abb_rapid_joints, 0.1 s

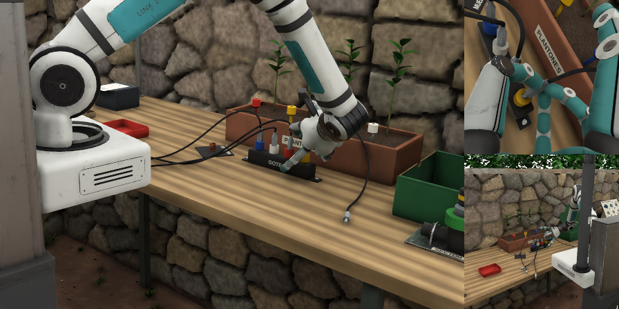R joints 26 45 101 79 63 -25, 667 -55 91, 49 73 -47, 63 -67 -39, 8, tips 0 -11 132, 89 -29 145, 8 9 132, -4 12 133, -89 -29 145. Torso joints 691. Base. Camera -331 -832 476, 65 69 -33, 73 -68 4
MoveAbsJ [26.5,45.0,100.5,79.0,63.4,-24.8], vmax, fine, tool0;
g_MoveTo 8.0;
Set_thumb [0.0,-11.3,131.9];
Set_index [89.2,-29.3,144.7];
Set_middle [7.7,8.5,132.4];
Set_ring [-4.3,12.5,133.0];
Set_little [-89.3,-29.2,144.9];
Set_torso [691.1];
Set_base [0.0,0.0,0.0];

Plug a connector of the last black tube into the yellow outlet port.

MoveAbsJ [26.7,43.9,101.3,76.0,62.7,-21.6], vmax, fine, tool0;
g_MoveTo 0.0;
Set_thumb [0.0,-2.7,125.7];
Set_index [89.3,-29.4,144.7];
Set_middle [2.0,2.7,126.2];
Set_ring [-3.4,3.4,127.0];
Set_little [-89.4,-29.4,144.9];
Set_base [-0.2,0.0,0.0];
